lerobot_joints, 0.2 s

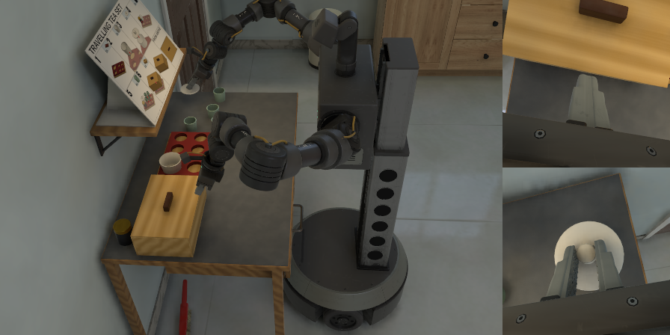R joints 110 47 -122 97 -45 -17 -44, 676 -370 850, 62 1 -79, 1 -100 -1, 21. L joints 134 51 -123 129 -69 -2 -16, 499 339 934, 43 0 -90, 0 -100 -1, 0. Torso joints 584. Base. Camera 147 1449 2083, 12 -72 -68, -99 -10 -6
{"right_j1.pos": 110.4, "right_j2.pos": 47.3, "right_j3.pos": -122.5, "right_j4.pos": 97.3, "right_j5.pos": -45.2, "right_j6.pos": -16.5, "right_j7.pos": -43.8, "right_grip.pos": 19, "left_j1.pos": 134.0, "left_j2.pos": 51.4, "left_j3.pos": -123.1, "left_j4.pos": 129.4, "left_j5.pos": -68.8, "left_j6.pos": -2.3, "left_j7.pos": -15.9, "left_grip.pos": 0, "t1.pos": 583.9, "forward.pos": 0.0, "left.pos": 0.0, "turn_left.pos": 0.0}

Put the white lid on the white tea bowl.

{"right_j1.pos": 110.9, "right_j2.pos": 43.9, "right_j3.pos": -120.8, "right_j4.pos": 99.6, "right_j5.pos": -48.0, "right_j6.pos": -17.9, "right_j7.pos": -39.2, "right_grip.pos": 16, "left_j1.pos": 134.0, "left_j2.pos": 51.5, "left_j3.pos": -123.2, "left_j4.pos": 129.4, "left_j5.pos": -68.8, "left_j6.pos": -2.3, "left_j7.pos": -16.0, "left_grip.pos": 3, "t1.pos": 583.9, "forward.pos": 0.1, "left.pos": 0.0, "turn_left.pos": 0.0}
